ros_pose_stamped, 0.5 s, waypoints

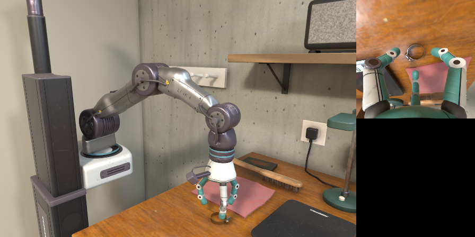R 147 -455 46, 0 1 -100, 65 76 1, 64, tips 0 -39 123, 33 19 123, -33 19 123. Camera -317 -805 410, 66 71 -24, 73 -68 0
pose: {position: {x: 0.1475, y: -0.4554, z: 0.0456}, orientation: {x: -0.348, y: -0.937, z: -0.004, w: 0.002}}
gripper: {position: 0.0636}
thumb: {thumb_x: 0.0000, thumb_y: -0.0387, thumb_z: 0.1235}
index: {index_x: 0.0332, index_y: 0.0192, index_z: 0.1227}
middle: {middle_x: -0.0332, middle_y: 0.0192, middle_z: 0.1227}

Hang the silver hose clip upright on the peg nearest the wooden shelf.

pose: {position: {x: 0.1478, y: -0.4542, z: 0.0435}, orientation: {x: -0.347, y: -0.938, z: -0.004, w: 0.001}}
gripper: {position: 0.0656}
thumb: {thumb_x: 0.0000, thumb_y: -0.0393, thumb_z: 0.1237}
index: {index_x: 0.0342, index_y: 0.0202, index_z: 0.1227}
middle: {middle_x: -0.0343, middle_y: 0.0202, middle_z: 0.1227}
